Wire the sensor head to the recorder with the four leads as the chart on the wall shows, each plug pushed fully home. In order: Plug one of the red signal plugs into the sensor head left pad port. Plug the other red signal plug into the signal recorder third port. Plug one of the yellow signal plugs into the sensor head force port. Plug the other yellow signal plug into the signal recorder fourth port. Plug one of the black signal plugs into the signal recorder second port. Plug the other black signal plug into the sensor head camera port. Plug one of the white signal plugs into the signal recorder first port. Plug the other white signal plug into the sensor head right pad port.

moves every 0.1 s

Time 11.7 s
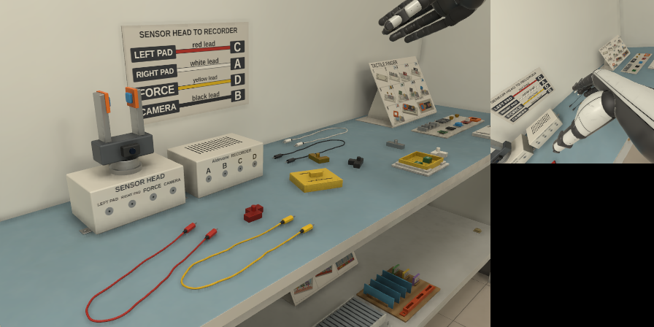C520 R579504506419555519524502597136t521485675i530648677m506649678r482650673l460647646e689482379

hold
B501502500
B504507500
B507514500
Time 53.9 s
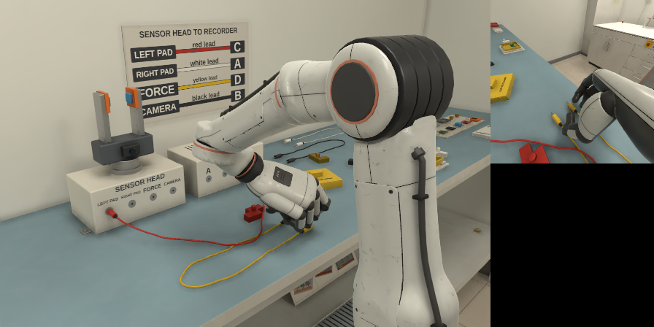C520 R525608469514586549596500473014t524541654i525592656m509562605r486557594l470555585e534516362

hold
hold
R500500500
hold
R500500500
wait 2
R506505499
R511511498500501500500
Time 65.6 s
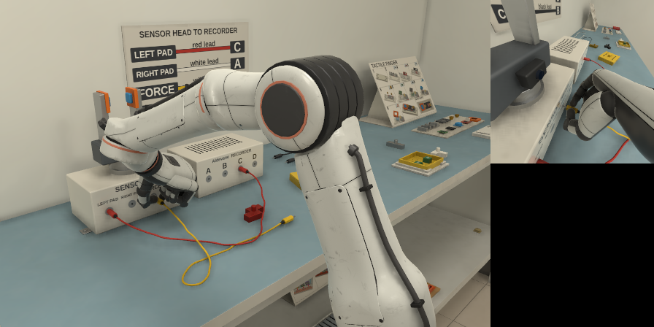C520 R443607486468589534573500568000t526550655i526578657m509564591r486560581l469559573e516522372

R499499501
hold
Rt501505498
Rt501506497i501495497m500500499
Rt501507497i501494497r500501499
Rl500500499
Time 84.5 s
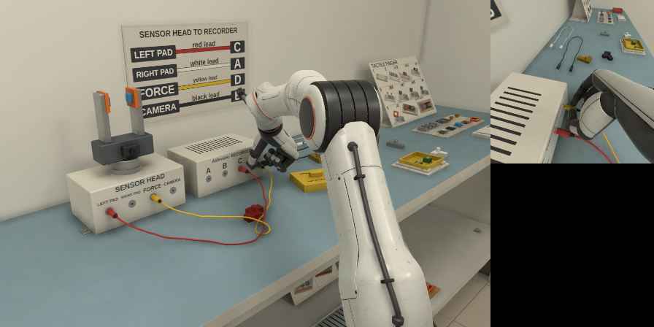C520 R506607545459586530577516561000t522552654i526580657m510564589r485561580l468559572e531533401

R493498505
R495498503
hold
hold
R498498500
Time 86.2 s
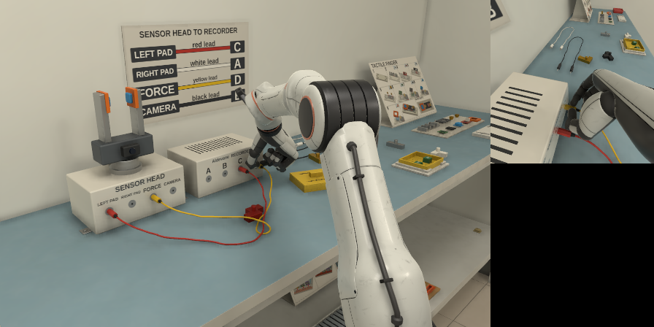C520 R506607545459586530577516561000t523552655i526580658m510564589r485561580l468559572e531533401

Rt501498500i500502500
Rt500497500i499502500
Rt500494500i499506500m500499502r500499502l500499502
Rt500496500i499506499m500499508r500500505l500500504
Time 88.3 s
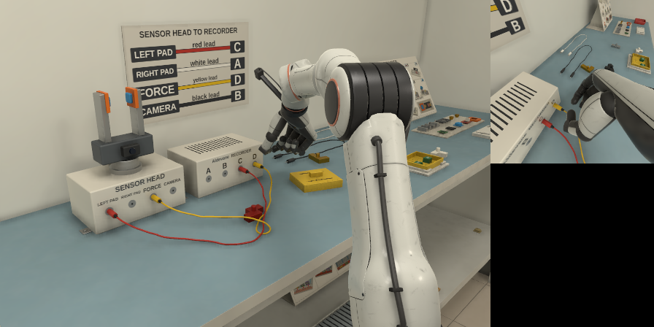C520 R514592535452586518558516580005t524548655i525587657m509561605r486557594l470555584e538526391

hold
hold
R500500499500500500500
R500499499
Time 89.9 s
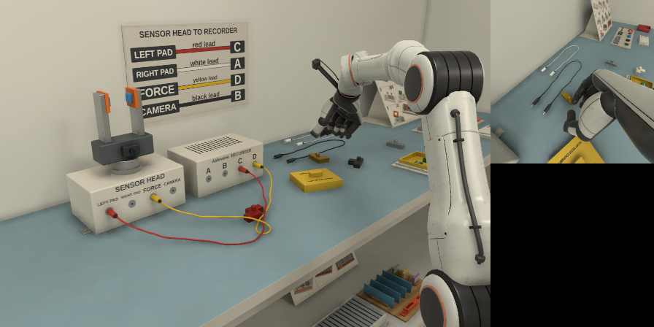C520 R556591572452586517557516581005t524548655i525587657m509561605r486557594l470555584e578525425

B481433501
B481435501
B481436500
B482440500
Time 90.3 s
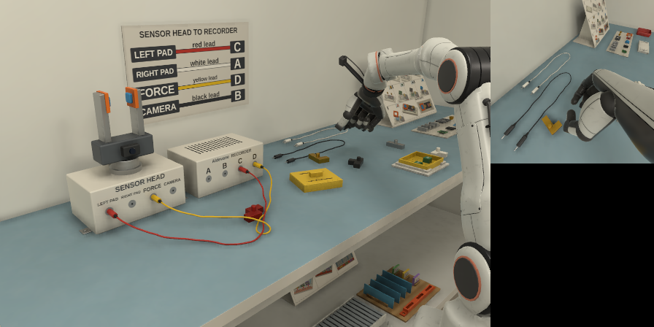C520 R578591591452586517557516581005t524548655i525587657m509561605r486557594l470555584e600526445

B483442500
B485447500
B487454500
B489461501
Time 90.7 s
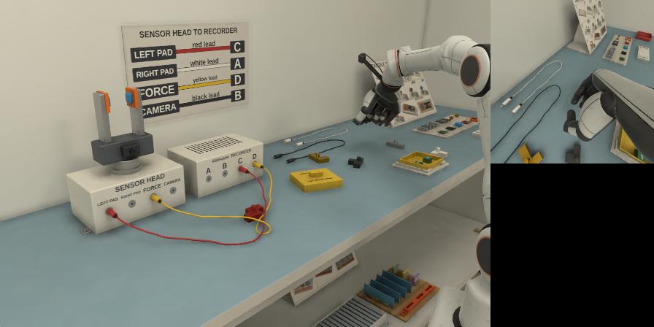C520 R594591605451586517557516581005t524548655i525587657m509561605r486557594l470555584e619525462

B491468501
B493475500
B495483500
B497492500
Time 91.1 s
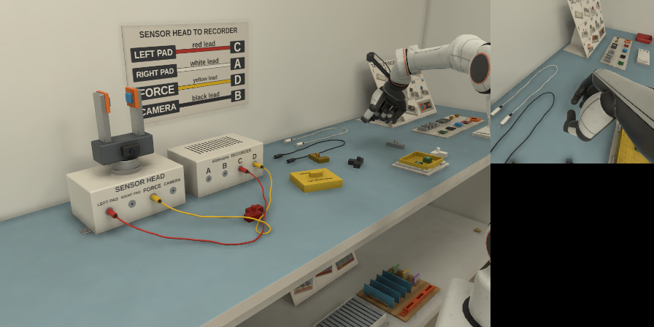C520 R603591614451586517556516581005t524548655i525587657m509561605r486557594l470555584e628525469

hold
hold
hold
hold
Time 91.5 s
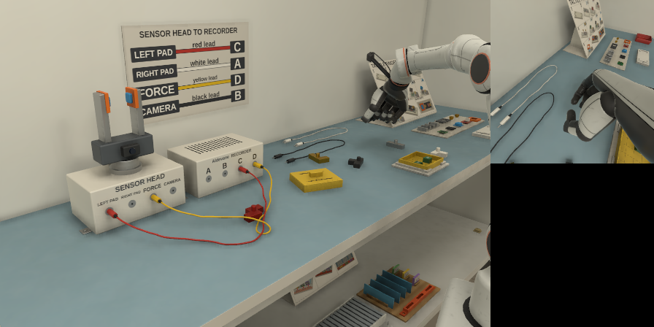C520 R603591613452586517557516581005t524548655i525587657m509561605r486557594l470555584e628525470

hold
hold
R490499494500498500500t501497500i500502500
R480500490501495500500
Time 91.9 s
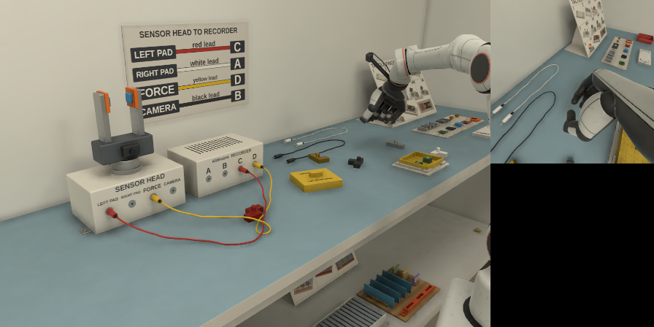C520 R600591612451586516555516582007t524546655i525588657m509562605r486557594l470555584e628525469

R474500487502489499500t500497500
R474500487502485500500
R474500487502483500500
R474500488502482500500
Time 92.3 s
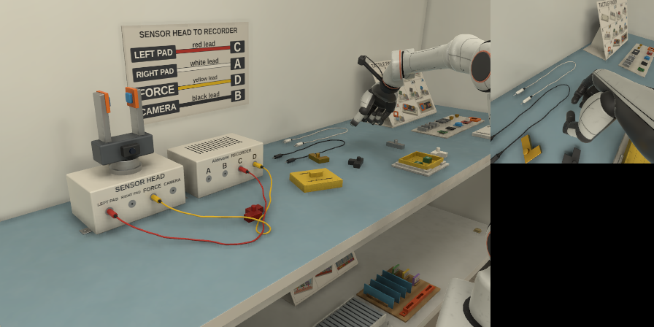C520 R588592606450586507535512593009t524545655i525589657m509562605r486557594l470555584e627524467

R474499488502482501500
R474500488502482501500
R475500488502481501500
R474500488502482502500
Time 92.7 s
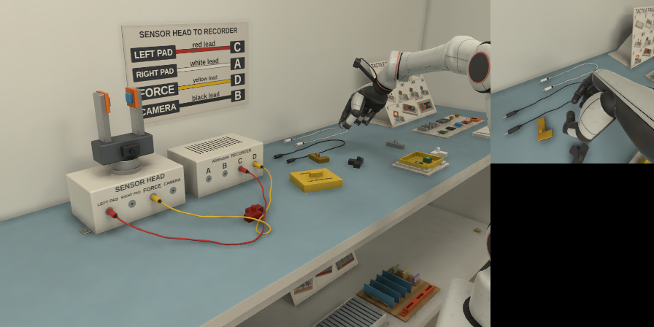C520 R577592601449586496508510599009t524544655i525589657m509562605r486557594l470555584e626525468

R474500488502482502500
R474499488502482502500
R474500488502482502500
R473501488502482502500
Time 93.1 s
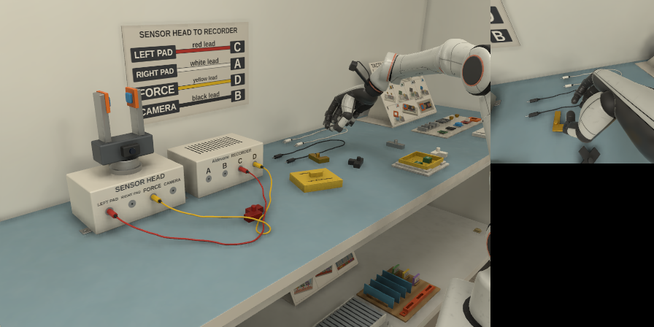C520 R565593595451586485481506598009t524544655i525589657m509562605r486557594l470555584e625527471

R473501488502482503500
R474503488501482503500
R474505488501481503500
R475508489501482502500
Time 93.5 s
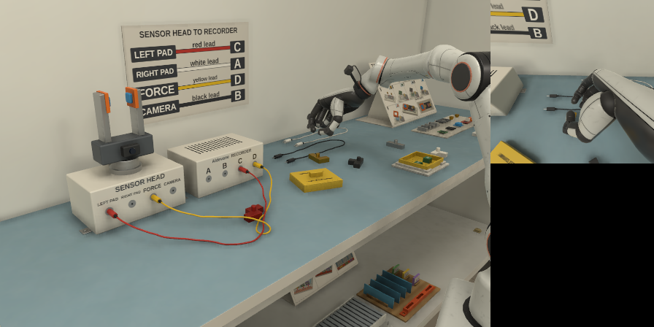C520 R554595590455585473454503589009t524544655i525589657m509562605r486557594l470555584e622531477

R476511489501482502500
R478513490501483503500
R479518490501485503500
R481521491500489502500
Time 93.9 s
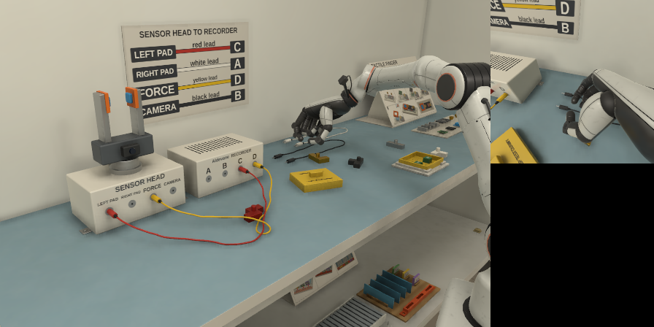C520 R544603585461585465434501575009t524544655i525589657m509562605r486557594l470555584e619537485

R486518492500494502500
R491513494
R496506496
hold
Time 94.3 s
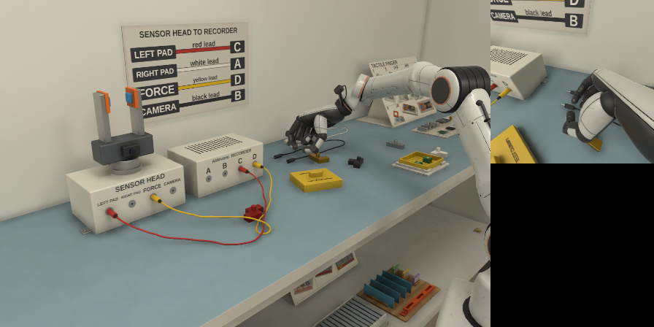C520 R540608583461584463431500573009t524544655i525589657m509562605r486557594l470555584e617539487

hold
hold
R495504501500501500500
R490509504
R488514504500501500500
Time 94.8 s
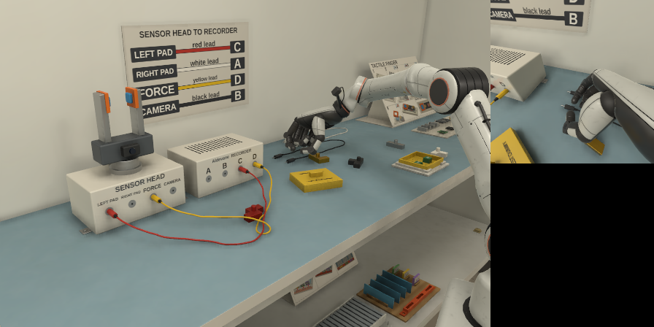C520 R539609584461584464432500573009t524544655i525589657m509562605r486557594l470555584e616541488

R490516504500502500500
R493516502
R497514501
R500510500
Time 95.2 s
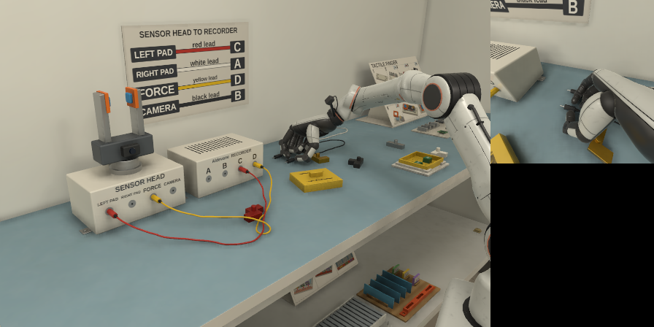C520 R535617586460584464433500574009t524544655i525589657m509562605r486557594l470555584e614544490

R500507499
R500504499
hold
Ri499501500
hold
Rt500501501
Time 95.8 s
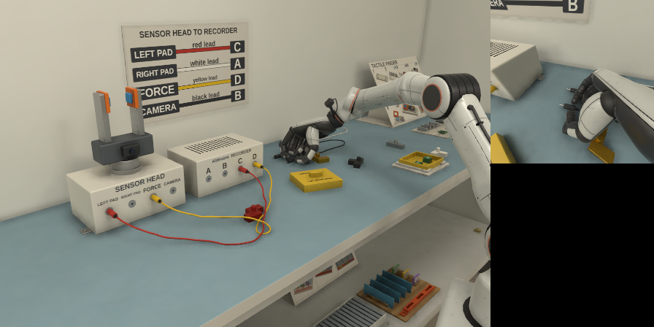C520 R535618586460584464433500574010t525544654i525588656m509562605r486557594l470555584e614544491

R500501499t499501501
R500499499t500503501i500499501
R500499498t499505500i500496501
hold
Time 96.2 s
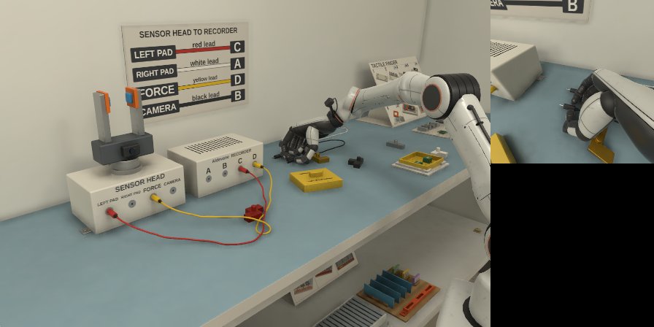C520 R535618586460584464433500574007t525546655i525587657m509562605r486557594l470555584e614544490

Rt500504500i501495500
Ri501495500
Rt500503500i501495500
Rt500503500i500495500
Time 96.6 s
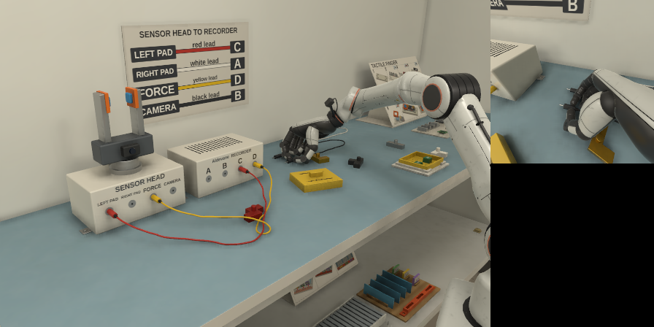C520 R535618586460584464433500574000t525550655i526582657m509562605r486557594l470555584e614544490

Rt500504500i500500499
Rt500501498i500497498m500500499r500500499
Rt500504497i501494497m500500496r500500496l500501497
Rt500506496i501491496m500499495l501500496
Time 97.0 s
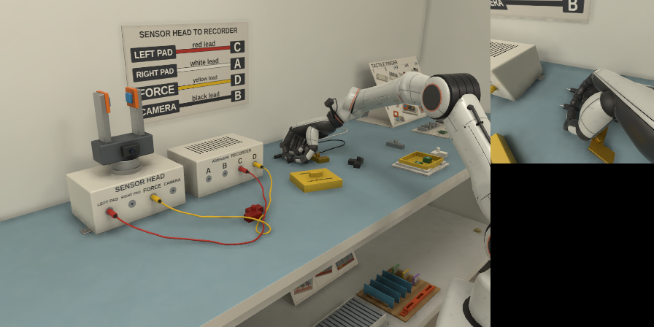C520 R535618586460584464433500574000t525551654i526580656m509562603r486557591l470556583e614544490

Rt500504499i501495498m500500495r500500496l501501496
Rt500502499i500498499m500500495r500500496l501501496
Rm500500495r500500496
Rm500500496r500501496l500501497
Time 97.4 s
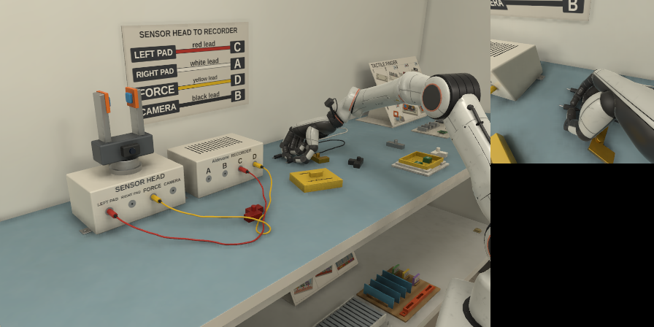C520 R535618586460584464433500574000t525550654i526580656m509561596r486557587l470557578e614544490

Rm500500496r500501496l500501497
hold
R501497499m500501497r499501497l500501497
R500490499
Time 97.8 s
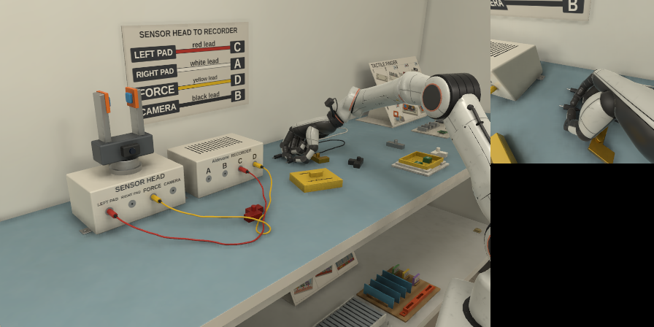C520 R535618586460584464433500574000t524550654i526580656m509562593r486558583l469558575e614544490

R500481499
R500471499t500503500i500497499m500501499r500502499
R500464499500502499500
R498457496500506499500t501504499i501496498r500502499
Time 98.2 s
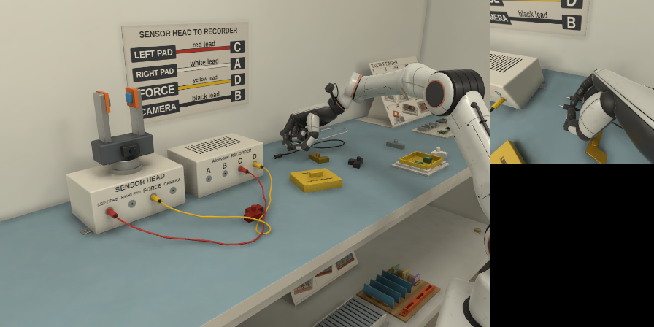C520 R535605586460584465435501576000t524550655i526580657m509563591r486560582l469558574e614541488

R495451493500509500500t501505498i501495498m500501499r500501498l500501499
R491450489500513500500t501506497i501494497m500501498
R487452486500517500500i501493497
R483454481501518500500t501507497i501493496
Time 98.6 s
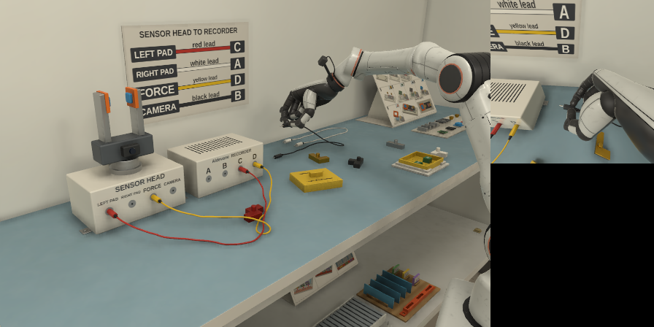C520 R530586583453584473451501587000t525551654i526579657m509564590r486561580l469559573e615531476

R481456479501518499500
R477458476501518499500t501508497i502492496
R475461474501518499500r499501499
R474464473501518499500
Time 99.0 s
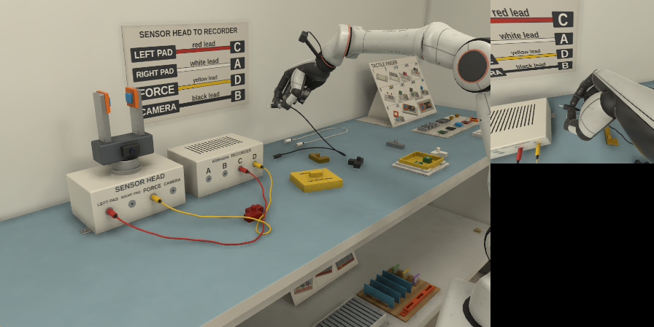C520 R519566572447584489480500598000t525551654i527579656m509564589r486561580l469559573e615522459

R472466470500518499500
R470470467500518499500
R470475465500518499500
R471483460500518499500
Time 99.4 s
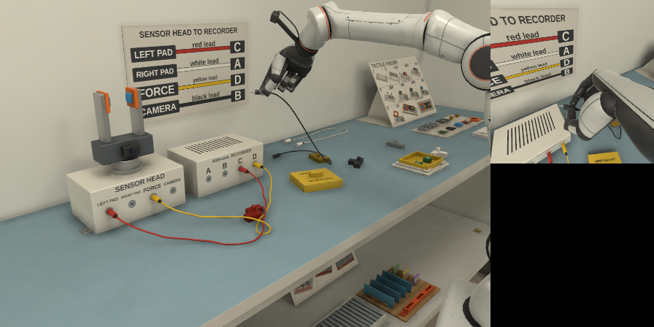C520 R507554559446584504508501600000t525551654i527579656m509564589r485561580l469559573e613519449

R473494456500518499500
R478508455500518499500
R484520457500518498500
R489530459500518498500
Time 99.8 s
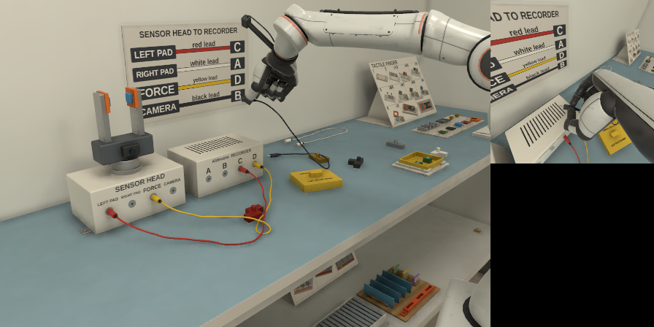C520 R499557543449584517533500595000t525551654i527579656m509564589r485561580l469559573e610518441

R494537461500518499500
R497541465499518499500
R499543468499518499500
R499544471499518499500
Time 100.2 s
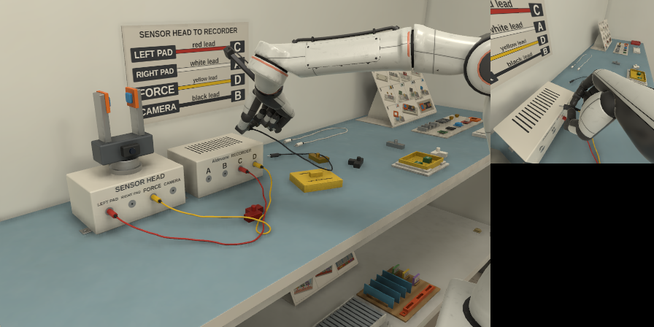C520 R497576526456584533560500580000t525551654i527579656m509564589r485561580l469559573e606519438

R498545472499518499500
R496544475499516498500
R496542480499513498500
R495538486498510499500
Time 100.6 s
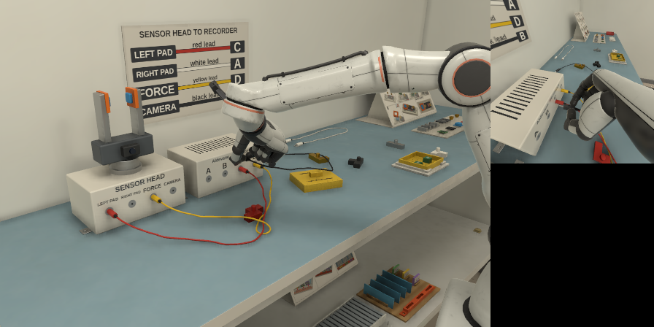C520 R495594517465584542577500564000t524551654i527579656m509564589r485561580l469559573e594524438

R494534492498506499500
R493526501499503499500
R493520506
R494513507i500494497l500500499
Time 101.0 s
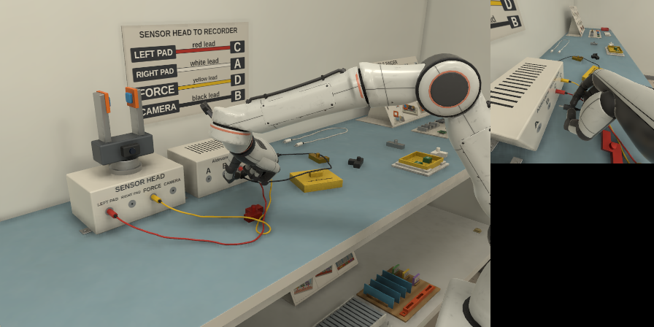C520 R492605518468584543580500561000t524551654i527579656m509564589r485561580l469559573e586528439

R496508506t502508497i501493497
R498503503t502507497i501494497
R500500501t502504498i501496498m500500499l501500500
Rt501503499i500497499m500499500l501500501
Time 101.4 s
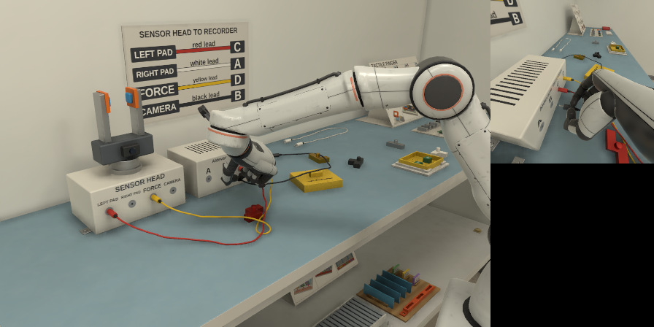C520 R490607519468585542579500561000t525551654i526579657m509564589r485561579l468560572e584530440

Rm500499501r500499501
Rl501499502
Rm500500502r500499501
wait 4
R502499501
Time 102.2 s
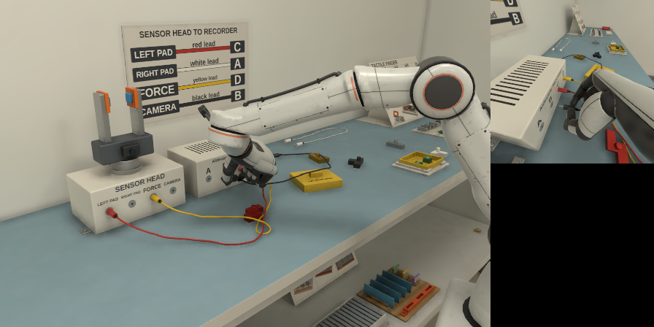C520 R490607519468585542579500561000t525551655i526580657m509563591r485560581l469559574e584530440

hold
hold
hold
R499500503
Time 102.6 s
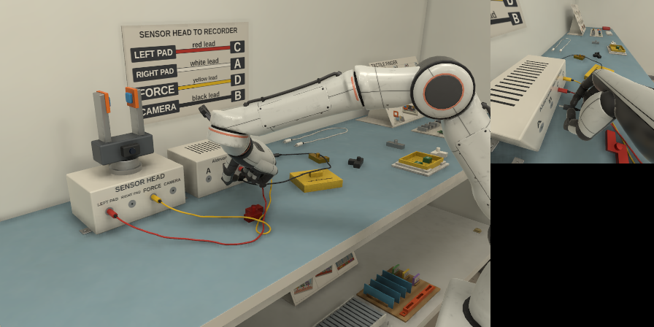C520 R491607519468585542579500561000t525551655i526580657m509563591r485560581l469559574e584530440

R496501506
R495501508
R496500507
R497499505
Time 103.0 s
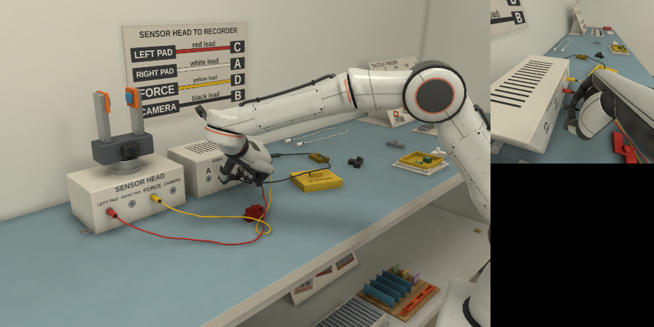C520 R488608522468585542579500561000t525551655i526580657m509563591r485560581l469559574e582532442

R498499503
R498499503
R498499503
R499499502
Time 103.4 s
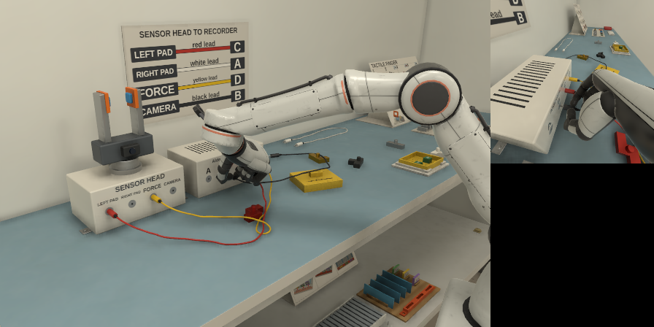C520 R487608523468585542579500561000t525551655i526580657m509563591r485560581l469559574e580533443

R500499502
hold
Ri501495497
Rt501505498m500500499l501500500
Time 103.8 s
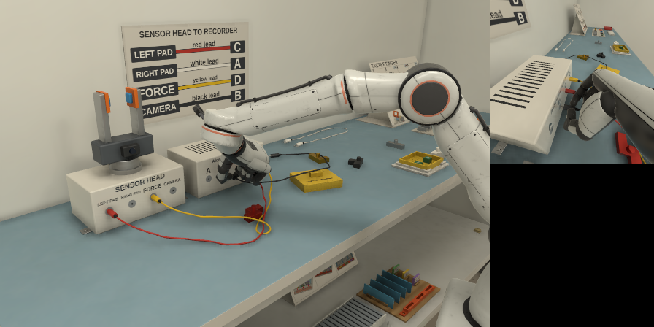C520 R487608524468585542579500561000t525551654i526580657m509563591r485560581l469559574e580533443

Rt501506498i501494497r500501499l501501499
Ri501493497m500500498
Rt502507497i501493496
Rt502508497i501492496r500500499
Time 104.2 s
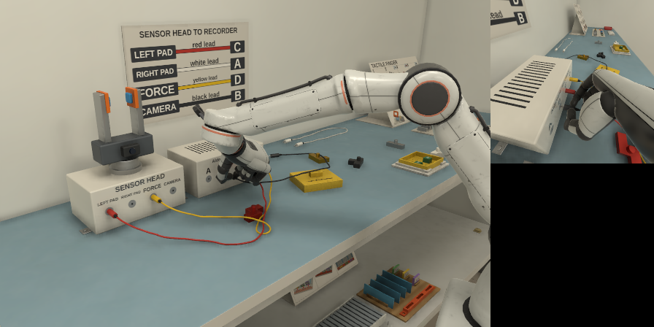C520 R487608524467585542579500561000t524551655i526579657m509563589r486561580l469559573e580533443

Rm500501500
Rt502511495i502490495m500500501
Rt503518491i503484490m500500502r500500501l500499501
R501499501t504523488i505479487m500500501
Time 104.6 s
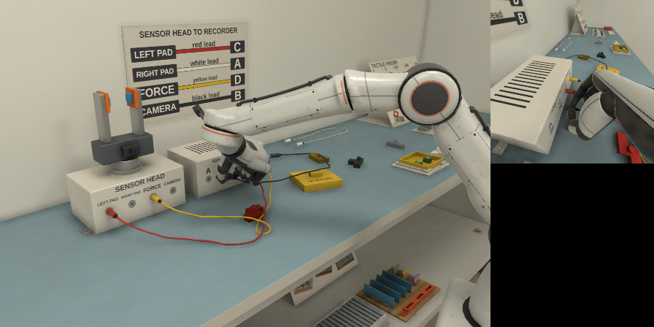C520 R486608524467585542579500561000t524551655i526579656m509563590r486561581l469559573e580533443

R500499502t504521489i504481489m500500499r500500499l501500500
R500499503t504523488i504479487l501501499
R499499503500499501500
R498498504i504479487
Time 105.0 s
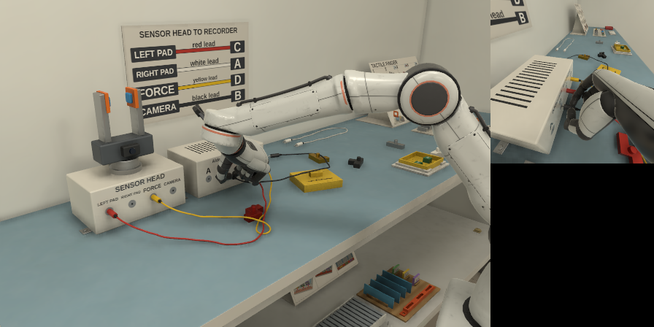C520 R486608524467584542579500561000t525552655i527579657m509564589r486561580l469559572e580533443

R497498505
R497498505
R496498506
R495499507
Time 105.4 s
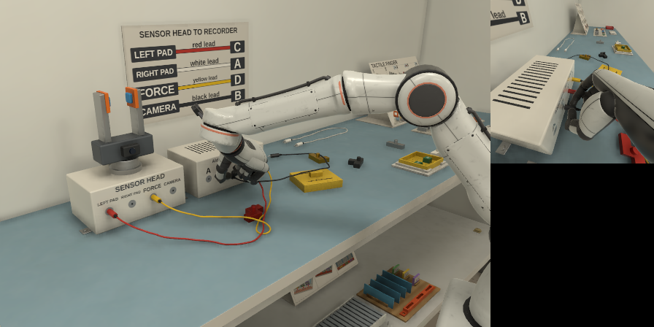C520 R485608525467584542579501562000t523552654i527579657m509563589r486561580l469560572e579534444

R494499508
R494499509
R496499507
R496499507
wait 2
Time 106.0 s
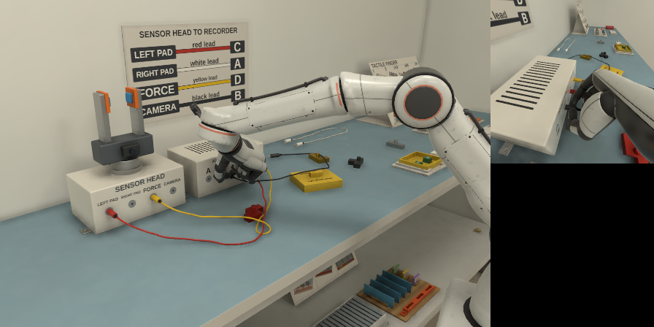C520 R484607526467584542579501561000t521552654i527579657m509563589r486561580l469560572e578535444

R500499503
R503499500
R504499499
R504499499
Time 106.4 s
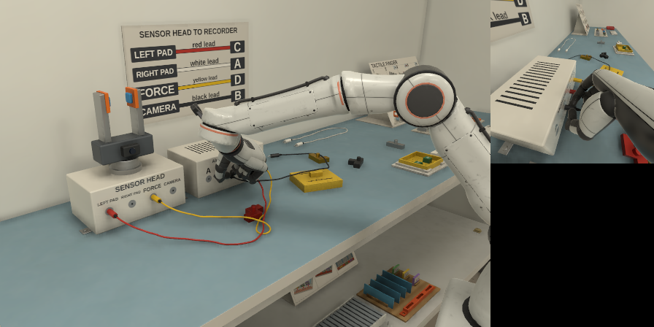C520 R484607526466584542579500562000t522552654i527579657m509563589r486561580l469560572e579534444

R503499499
R503499499500500500500
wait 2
R502499500
R501499501t503517491i502483490
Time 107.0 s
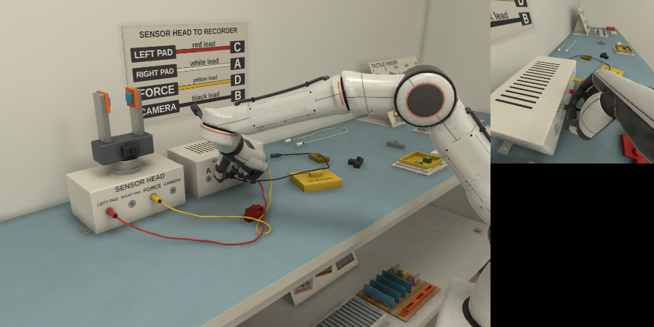C520 R484607526467584542578500562000t522552655i527579657m509563589r486561580l469560572e579534444

Rt501506497i501494497
R501499501500500500500t499499500i498500500
Rt500498500i493502500
Rt501498500i498502500
